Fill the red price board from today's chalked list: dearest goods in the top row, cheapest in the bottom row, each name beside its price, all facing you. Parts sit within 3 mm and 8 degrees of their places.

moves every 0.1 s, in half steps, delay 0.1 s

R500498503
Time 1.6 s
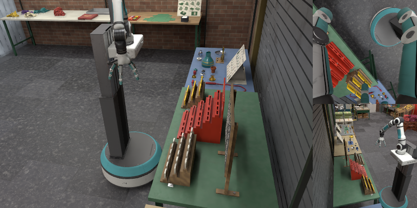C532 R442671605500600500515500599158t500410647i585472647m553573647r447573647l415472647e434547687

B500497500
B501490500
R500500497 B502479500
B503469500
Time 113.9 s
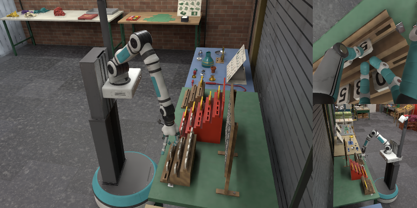C532 R511765553510600498597490477019t500483646i613463629m510514646r489514646l387463629e472613591

R499520502
R499510502i503499497
Ri504499496l498499498
Ri504499496
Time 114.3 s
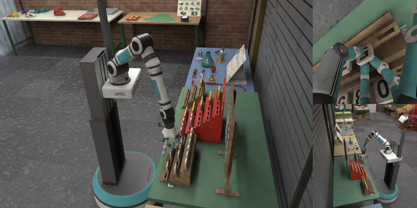C532 R511770553510600498597490477019t500483646i609464632m510514646r489514646l389464631e474616589

hold
Ri504499496l499500499
Ri504499496
R499498502
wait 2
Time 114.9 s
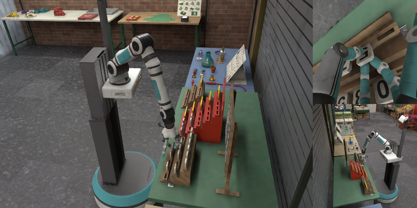C532 R511770554510599498597490477019t500483646i611464631m510514646r489514646l389464631e474616589

R499498502i502499498
Rt500504500m498497500r502497500
Rm497496500
Rt500504500r503496500
Rt500504500m497496500r503496500
Rt500504500m497496500r503496500
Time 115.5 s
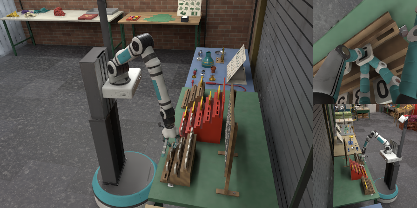C532 R511770554510599498597490477012t500486646i611464631m508511647r491512647l389464631e474616589

Rt500505500m497496500r503496500
Rt500501499m499498499r501498499
Rt500506496i501500499m496494496r504495496l500500499
Rt500511493i497501502m493491493r507491493l503501502
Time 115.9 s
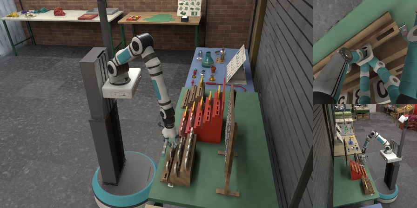C532 R511769554510599498597490477008t500489648i611464631m507509648r493510648l389464631e474616589

Rt500515491i494502505m492489491r508490492l506502505
R499490502i493502505m492490492l506502505
R499478502i495501503l504501503
R499468502i498501502l502500502
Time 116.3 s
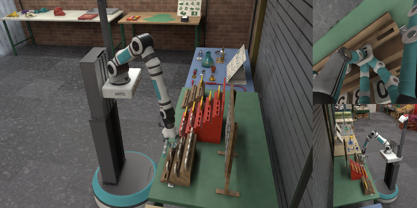C532 R511769554510599498597490477005t500490646i603467638m506508646r493508646l397467638e474616589

R499462502l501500501
R506450509
R515438521i500500499l501500501
R532438541500500503500
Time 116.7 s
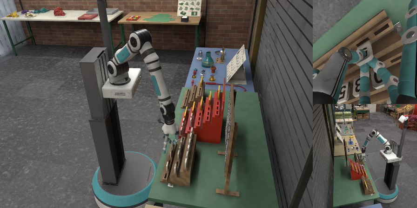C532 R512761554510599498597490477005t500490646i600468640m506508646r493509646l400467640e471610593

R548446560i498500501m493489493r507491494
R561458572500500503500i494502504
R565470577502500504500
R565476580502500504500
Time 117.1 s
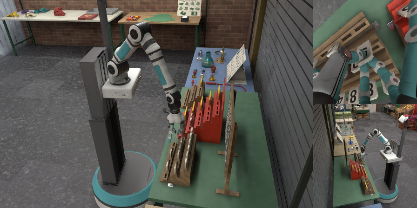C532 R521750566508600498597492477005t500490646i598468641m506508647r493509646l402468641e472603604

R566478578502500504500i499500500m492489492
R562482575
R557486571502498501500
R543500554i498501501
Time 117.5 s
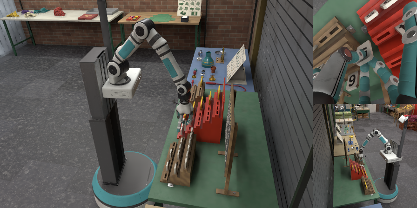C532 R536746582505600498597495477005t500490646i593470643m506508647r493509646l402468641e477603614

R527516535502500501500
R511524515i496501502
R502522504
R498512499
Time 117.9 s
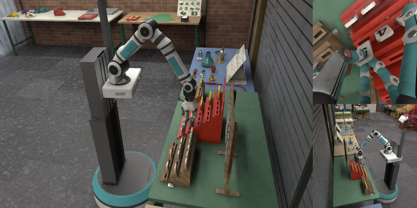C532 R542748591503600499597496477005t500490646i592470644m506508647r493509646l402468641e482605617

R498504499
hold
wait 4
R497498498
hold
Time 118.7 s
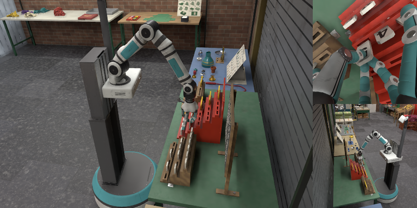C532 R543750591504600499597496477005t500490646i590471645m506508647r493509646l402468641e483606616

hold
hold
R497500500
R497504500500502497500
R499508502
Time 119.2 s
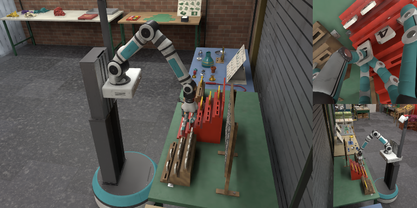C532 R542750591504600499597496477005t500490646i590471645m506508647r493509646l402468641e483606616

R499510502
R497510500
R497510500
R498510499
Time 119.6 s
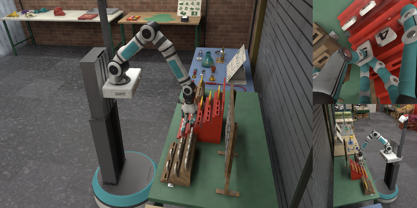C532 R542753591505600499597495476005t500490646i590471645m506508647r493509646l402468641e484607616

R498510499
R497510500
R497510500
R498508499
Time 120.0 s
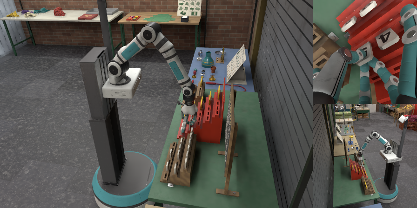C532 R542755591505600499597495476005t500490646i590471645m506508647r493509646l402468641e485609615

R498508499
R497508500
hold
hold
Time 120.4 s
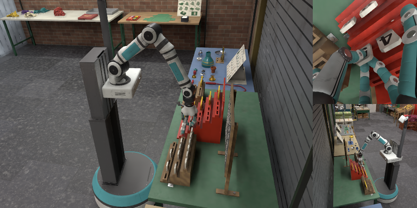C532 R542757591505600499597495476005t500490646i590471645m506508647r493509646l402468641e487610615

Rt500512493m493491493r506493495
Rt500505497m497496497r503497498
Rt500499500m501500500r500501500l499500500
hold
Rt500499500m500501500r499501500
Rm500501500
Rt500498499m501502499r499502499l501500501
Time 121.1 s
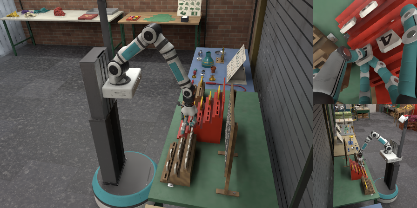C532 R542757591505600499597495476009t500487647i590471645m507510647r492510647l402468641e487610615

Rt500495499i505498497m504504499r498503499l497499498
Rt500495500i513496492m503504500r498503500l492497494
Ri513496492
Rt500499501i513496491l493498494
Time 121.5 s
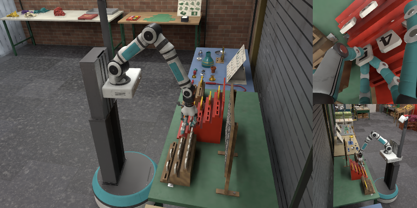C532 R542757591505600499597495476017t500483646i597468641m510513646r491513646l397466638e487610615

R498488499i511497492l494498495
R498474499i509497493l493498494
R498462499i506498495
R498456499i503499497
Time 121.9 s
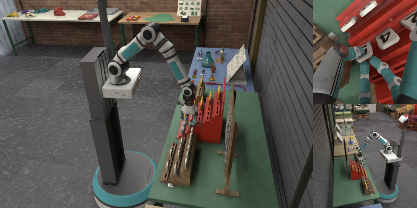C532 R542754591505600499597495476018t500482647i610464631m510514647r490513646l389464631e485609615

R494444488
R487432471501500498500l499500499
R476438445500500497500
R467456424
